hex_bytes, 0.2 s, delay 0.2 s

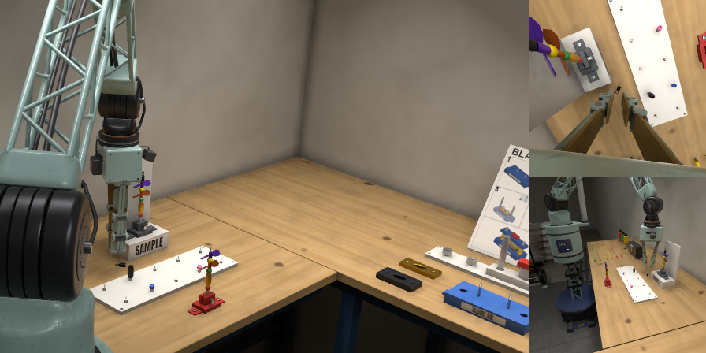R -262 872 1860, 2 100 -1, 36 -2 -93, 21. Base. Camera 940, 3 34 94, 100 -9 0

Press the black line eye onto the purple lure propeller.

7FB8088517F9802810E1C800800800
